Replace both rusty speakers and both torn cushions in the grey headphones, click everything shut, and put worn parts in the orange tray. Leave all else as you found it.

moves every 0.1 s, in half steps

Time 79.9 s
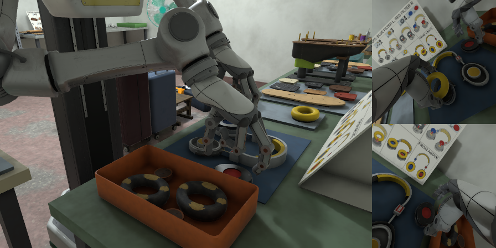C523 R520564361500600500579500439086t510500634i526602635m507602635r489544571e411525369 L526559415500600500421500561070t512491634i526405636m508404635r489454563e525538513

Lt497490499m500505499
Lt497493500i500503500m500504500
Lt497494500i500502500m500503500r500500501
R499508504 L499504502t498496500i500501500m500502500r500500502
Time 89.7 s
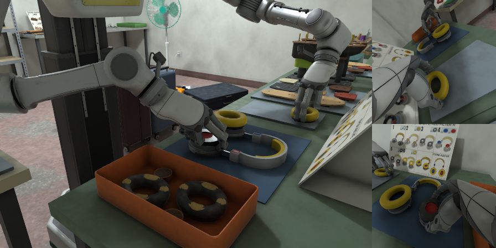C523 R508570392531587539581498441069t512509634i526592635m507595635r489547560e384540387 L586572439500600500561500579078t511494634i525400636m507400635r490456567e560500530

Rt498518499 Lt500484499r500500497
Rt498518499 Lt500484499i500508500r500500497
Rt498518499 Lt500483499r500499497
Rt498518499 Lt499484499r500499497
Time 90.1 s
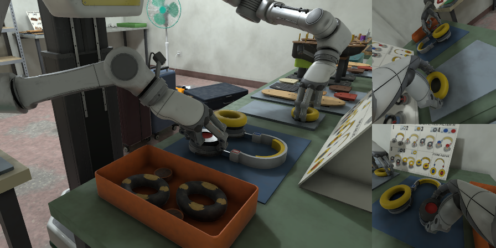C523 R508570392531587539581498441069t512509634i526592635m507595635r489547560e384540387 L586572439500600500561500579074t512492634i525403636m507402636r490456563e560500530

Rt498518499 L498498499t499484499m499509499
Rt498518499 Lt499483499i500508500m499511499r499499498
Rt498518499 Lt499483499i500509500m499512499
Rt498518498 Lt499483499r500499499
Rt498518498 Lt499482499r500499499
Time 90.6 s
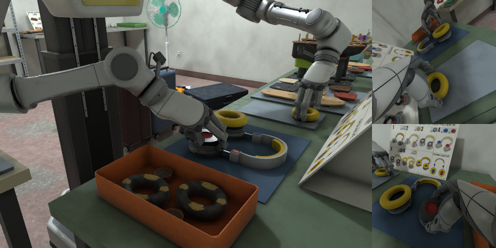C523 R508570392531587539581498441069t512509634i526592635m507595635r489547560e384540387 L585572439500600500561500579070t512491634i525405636m507404636r489454561e560500529

Rt498514499i500494500m500493499 L498494500t498483499i501506500m500509499
Rt499504500i500498500m500497500 L498484500t498485499i501505500
R498498500t500499500i500501500m500501500 L496472501500498500500t498488499i501504500m500508499e507482504
L490470500500486500500t497490499i500503500m499506499
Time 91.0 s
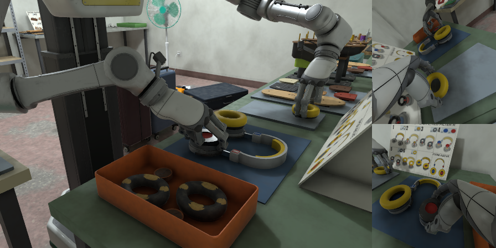C523 R508570392531587539581498441072t511507634i527593635m507596635r489547560e384540387 L585568439500600500559500581069t512490634i526406636m508405635r489454560e561498531

R498498500i500501500m500501500 L485472497500472500500t497493499i500501500m499504499
Rt500499500i500501500m500501500 L477480497500460500500t497495500i500501500m499503500
R499494502t500497500i500503500m500503500 L472482496500452500500t497497500i500499500m500502500r500500501
R499484502t499493500i499508500m500506500r500498503 L470486495500448500500t497498500r500501503
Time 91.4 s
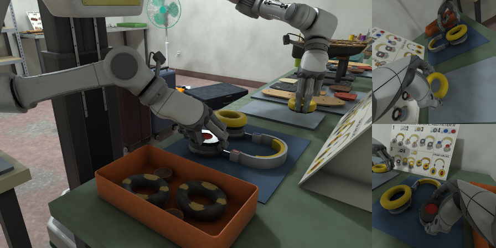C523 R508569392531587539581498441076t511505633i527596635m507599635r489547560e384540387 L581564438500600501531499595071t512491634i526405636m507404635r489454561e561497540

R500474500498500500500t499493500i499508500m500507500r500497507 L470486493498448500500t497495500m500504500r500501504
R500470502493502504500t499495500m500504500r500497507 L470488493498448500500t497490499i500503500m500506499r500501502
R501468506488502509500t501504500i500496500m500497500r500498508 L470488493498448500500t498484499i500506500m500509499
R504476509476502520500t501509500i500491500m500492500 L470486493500448498500t498482498i500507500m500510499r500499498
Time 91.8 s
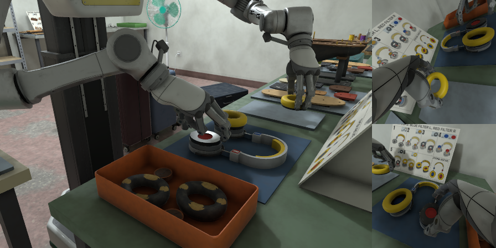C523 R508563392527591533580497440083t511502634i526600635m507602635r489543570e386539385 L575562437500600501493499600070t512491634i526405635m507404635r489455563e558501547

R506484509466502529500t502512500i500488500m500490500r500500503e573490477 L470486493500448498500t498483498i499507500
R506488509462502532500t502512500i500489500m500489500 L471488492500448498500t497487499i499505500m500508499r500499498
R504488509462504532500t502511500i500489500m500489500 L471488492500448500500t496492499i499504500m500506499r500499498
R504490509469502526500t501504500i500495500m500489500 L472488494500446500500t496495500i500502500m500505500r500500499
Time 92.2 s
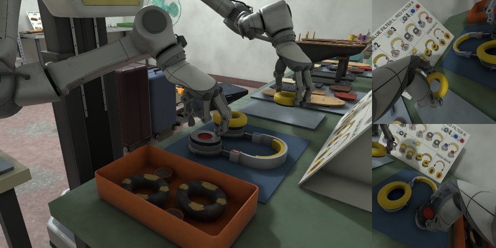C523 R509562393509599509579499439058t513514634i526587635m507589635r489543571e402538382 L569559435499600500460500592069t512490634i526405635m507404635r489454561e551512547

R502494508479502517500t500503500i500495500m500495500 L472488494500446498500t497496500i500501500m500504500r500500501
R501496504490500511500t500503500m500496500 L470488495501450498500t498497500m500503500r500501502
L472488494502454500500t498497500i500499500r500501503
Rt500501500 L478492495502462500500t498497500m500502500r500502504
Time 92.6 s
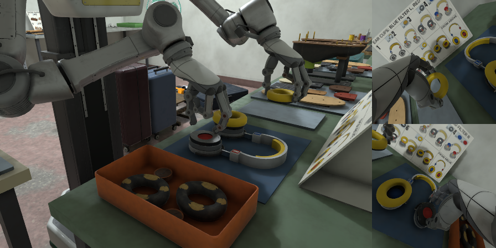C523 R509561393500600500579500439047t513519634i526582635m507582635r489543571e408537382 L563556433500600499426501568071t512492634i526405635m507404635r489455563e545522540

Rt500507500i500496500m500495499r500500498 L485494497504474499500t498495500i500501500m500503500
Rt500501500i500499500m500499500r500500501 L492496500504488499500t498491500i499503501m500505500r500500501
Rt500505500i500497500m500497500r500500499 L496498501502496500500t498486499i499506500m500508499r500499498
Rt500498500i500502500m500502500r500500501 Lt498484499i499507500m500509499r500499497
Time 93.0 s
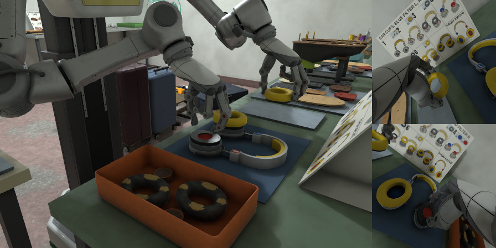C523 R509561393500600500579500439041t514522634i526579635m507580635r489543571e409537382 L562556433500600500421500561070t512491634i526405636m507404635r489455564e543525536

Rm500502500 Lt498482498i499508500m500510499r500499497
R498502500 Lt498485499i499506500m500509499r500499497
R496514501 Lt497488499i500504500m500507499
R496524499498502500500 Lt497492500i500502500m500505500
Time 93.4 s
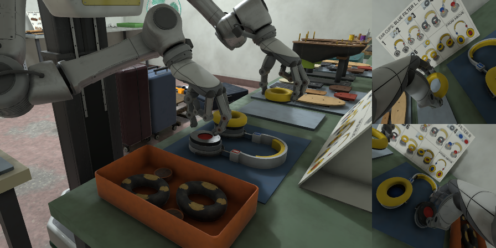C523 R509563393500600500579500439045t514520634i526582635m507582635r489543571e408537382 L562556433500600500421500561069t512490634i526406636m507405635r489454561e542525536

R496526499 Lt496495500i500501500m500504500
R498522500 Lt497496500m500503500r500501502
R498518500 Lt498497500i500499500m500502500r500501503
R498524500 Lt497494499i500501500m500504500r500501503
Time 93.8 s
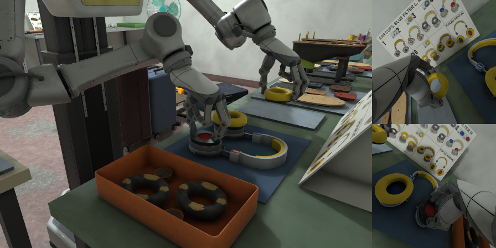C523 R509566393500600499579499438046t514519633i526581635m507581635r489543571e407538383 L562556433500600500421500561071t512491634i526405635m507404635r489455563e543525536

R498532500 Lt497490499i500503500m500506499r500500501
R498538500t500501501i500501501m500501501e492504502 Lt498486499i500506500m500508499r500500499
Lt497487499i500505500r500499498
Rt500507500i500498500m500498500r500500499 Lt497490499i499503500m500505499r500499498
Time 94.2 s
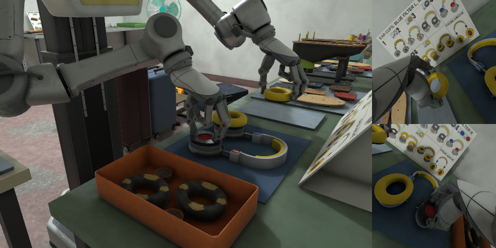C523 R509566393501600500579499438046t513518634i525580635m507580635r489543571e407537383 L562556434500600500421500561069t512491634i527406635m507405635r489454562e542525536

Rt501514499i500496500m500495499r500500497 Lt496493500i499501500m500504500
R495538503t501516498i500495500m500494499 Lt497495500m500503500
Rt501515498m500496499r500500497 Lt498496500i500501500r500501502
R495532503t501514499r500500498 Lt498497500i501500500m500503500r500501503
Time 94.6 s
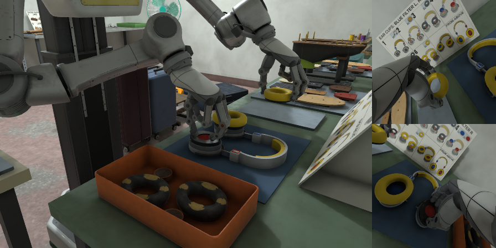C523 R509566393501600500579499438042t513519634i525581635m507575634r489543568e407537383 L562556433500600500421500561071t512491634i526405635m507404635r489454562e542525536

R497516503t500509499i500498500m500503500r500500499 Lt498495500i500501501m500504500r500501503
R497498503t500502500i500502500m500508501r500500503 Lt498492500m500505500
R498484500t499496500i500504500m500510501r500500504 Lt498488499i499504500m500507499r500500499
R493472497t499495501i500502501m500504502 Lt498483499i499507500m500510499r500499498
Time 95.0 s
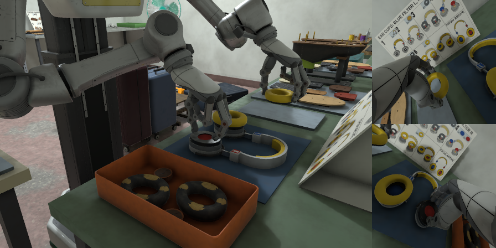C523 R509564393500600500579500438047t514520634i525584635m507584635r489543570e407538383 L562556433500600500421500561070t512491634i526405636m507404635r489455564e543525536

R476464479t499494501i500503501m500504501 Lt498482499i499508500r500499497
R459466458t499493500i500505500m500505500e463476466 L491498498t498483498
R446470439t498491500i500509500m500509500 L478500485t497486499i500505500m500508499r500499498
R442472428t498489500i500511500m500511500 L460500469t497489499i500504500m500506499
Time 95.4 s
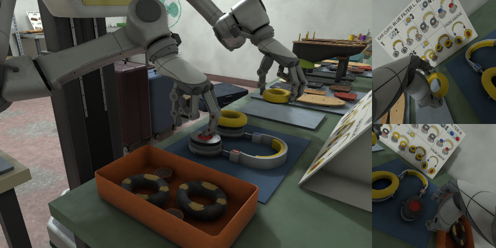C523 R500557383500600499579500438063t512512634i525591636m507591635r489543571e400533377 L559556431500600500421500561068t512490634i526406636m507405635r489453561e542526534

R439470424t498490500i500510500m500510500 L437498453t496493500i500502500m500505500e487514444
R435470425 L420498441t496495500i500501500m500504500e481516428
R437470427 L415498436t497496500i500500499m500503500r500501502e473516420
R438472428500500500500 L413500436t498496500r500502503e468516419
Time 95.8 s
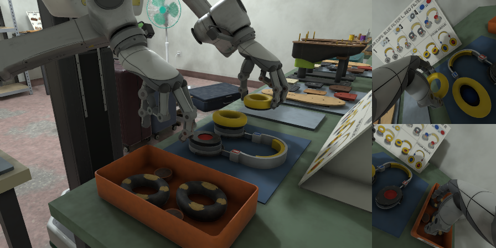C523 R487551366500600499579500438079t511503634i526599636m507599635r489543571e384525369 L543556418500600500421500561070t512491634i527405635m507405636r489454562e538529521

R440472430 L412498435t497492499i500502500m500505499
R446474437 L412498435t497491499r500501500
R460480452 L415498436t497492499r500499499
R472486470 L415500438t497493499m500504500e459502421
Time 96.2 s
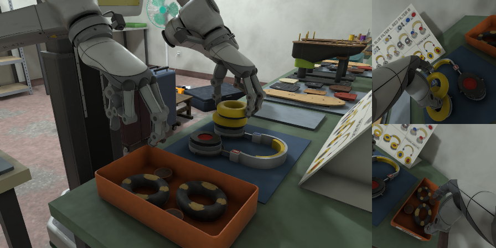C523 R477547354500600500579500438079t511503634i525599636m507599635r489543571e370516365 L524556404500600500421500561070t512491634i527405635m507405635r489454562e528532503

R487490487 L418500439t497495500i500501500e457496424
L425502444t498496500m500503500r500501501e457496432
R500498502 L446510462t498497500i499500500m500503500r500501503
L471518480t498496500
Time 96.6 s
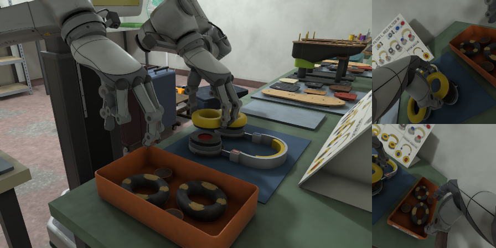C523 R475546352500600500579500438079t511503634i525599636m507599635r489543571e368514365 L510558393500600501421500561072t512492634i526405635m507404635r489455564e520532489

L488514495t498492500i499502500m500504500
Lt498489499i500504500m500506499r500500499
Lt498486499i500505500m500507499r500499497
Lt498486499m500508499
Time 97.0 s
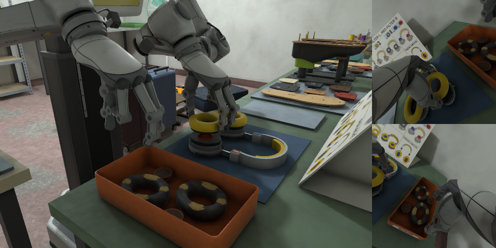C523 R476546353500600499579500438079t511503634i525599636m507599635r489543571e369514365 L509559393500600500421500561070t512491634i527405635m507404635r489455564e519533489

Lt498489500m500506500r500499497
Lt497492500i499502501m500505500
L501498504t497495500m500504500r500500499
R501498504 Lt498496500i500501500m500503500r500501502
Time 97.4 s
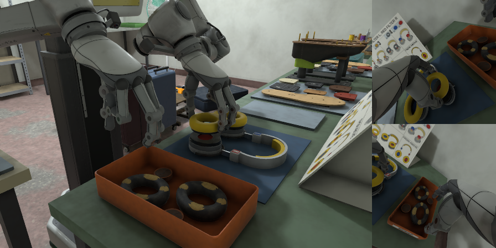C523 R476546352500600499579500438079t511503634i525599636m507599635r489543571e368514365 L509559393500600500421500561070t512491634i526405636m507404636r489454561e519533489

L501498504t497493500i500502500m500505500r500501503
R499498504 Lt497487499i500505500m500508499
Lt498482498i499507500m500510499r500499500
Lt497482498r500499498
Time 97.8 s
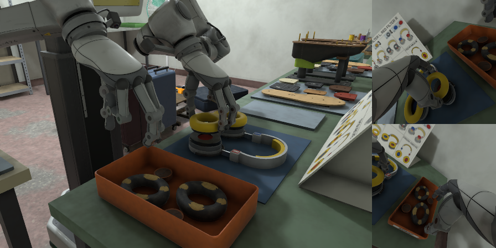C523 R476546353500600499579500438079t511503634i525599636m507599635r489543571e369514365 L509559393500600500421500561069t512490634i526405636m507405635r489454563e519533489

L499508502t497485499m500509499
L497520503t496490499i500504500m500507499r500500498
L497524505t496493499i500502500m500505499
L497520505t497494500i500501500m500504500
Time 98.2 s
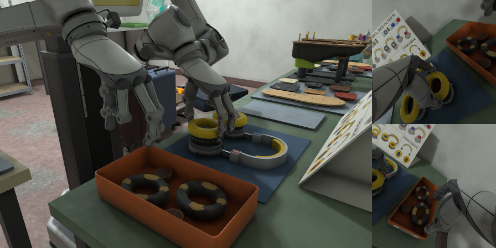C523 R476546353500600500579500438079t511503634i525599636m507599635r489543571e369514365 L509563393500600500421500561071t512492634i527405636m507404635r489454561e518534490

L499516502t497494500m500503500r500500501
L500512502t497493500m500504500r500501502
L500508502t497488499i499504500m500506499
Lt498482499i499507500m500509499r500500501
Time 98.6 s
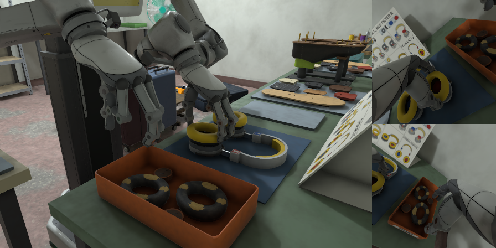C523 R476546353500600499579500438079t511503634i525599636m507599635r489543571e369514365 L509566393500600500421500561074t511494634i527404635m507404635r489455563e517535491

Lt498478498i499508500m500510499r500499499
Lt498478498m500511499r500499498
Lt498479499m501510499
L499498502t499490500i499504500m500505500r500501500
R500498502 Lt500499500i500501500m500501500r500500501
L499496502t500499500i499500500m500501500
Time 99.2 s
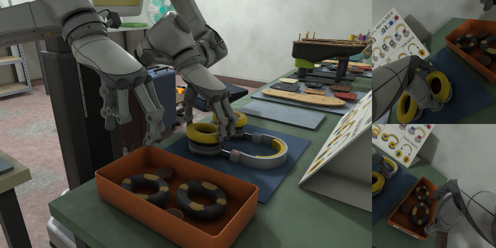C523 R476546353500600500579500438079t511503634i525599636m507599635r489543571e369514365 L509566393500600500421500561079t511497633i528402635m506401635r489454562e517535491

Lt500499500m501500500r500500501
Lt500499500i499500500
L500496502t500499500i499500500m501500500
Lt499503500i499496500m500496500r500500501
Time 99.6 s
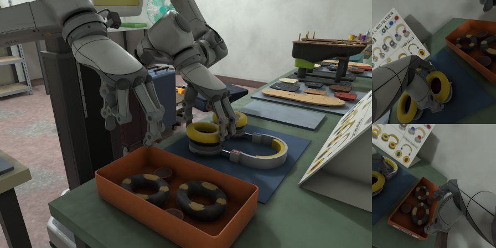C523 R476546353500600499579500438079t511503634i525599636m507599635r489543571e369514365 L509565393500600500421500561083t511499633i527400635m507399635r489454562e517535491

Lt499507500i499493500m500492500r500501505
L499490502t499509500i498492500m500490499r500501506
L500480502t500502501i499498501m500499500r500502507
L500472502t501491501i499508501m500507500r500501505
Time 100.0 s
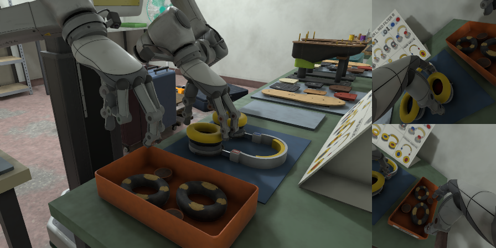C523 R476546353500600500579500438079t511503634i525599636m507599635r489543571e369514365 L509563393500600500421500561097t509505634i526393636m507392635r489456570e517534490

L500470500500502502500t502488500i500513500m500512500e510488489
L500476500t502490500m500512500e510488491
L500488502500500500500t501493499i500508499m500511500
L500496502t501492500i500505500m500511500
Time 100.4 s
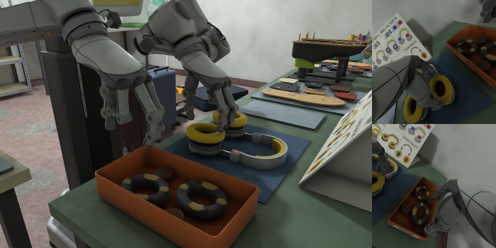C523 R476546353500600499579500438079t511503634i525599636m507599635r489543571e369514365 L509559393500600500421500562069t512492634i526407635m507408635r489456571e519533489

Lt501496500i500506500m500505500
Lt501495500i500506500m500504500
Lt500499500i500501500m500501500
Lt500494500i500502500m500504500r500500499
